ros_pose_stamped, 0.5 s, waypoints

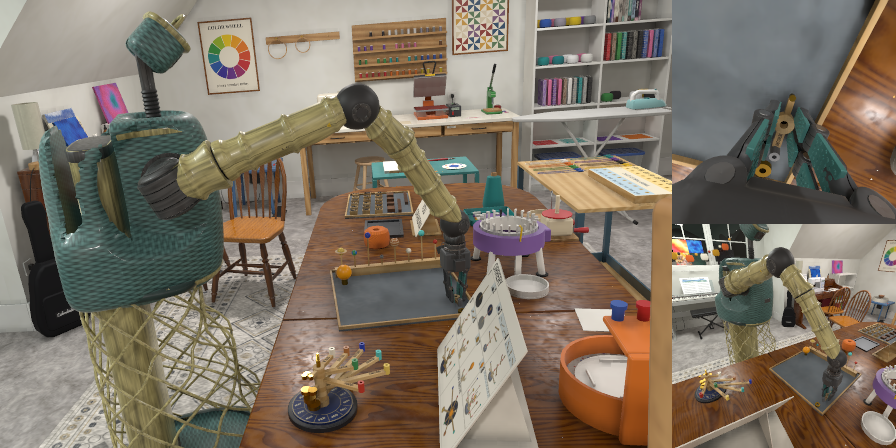R 855 -256 788, 0 0 -100, 99 -15 0, 21. Base. Camera 132 -1646 1560, 24 92 -32, 96 -27 -8
pose: {position: {x: 0.8553, y: -0.2557, z: 0.7877}, orientation: {x: 0.759, y: 0.651, z: 0.000, w: 0.002}}
gripper: {position: 0.0207}
base: {forward: 0.0000, left: 0.0000, turn_left: 0.000}

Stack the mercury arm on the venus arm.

pose: {position: {x: 0.8299, y: -0.2711, z: 0.8846}, orientation: {x: 0.751, y: 0.661, z: 0.002, w: 0.004}}
gripper: {position: 0.0000}
base: {forward: 0.0000, left: 0.0001, turn_left: 0.000}
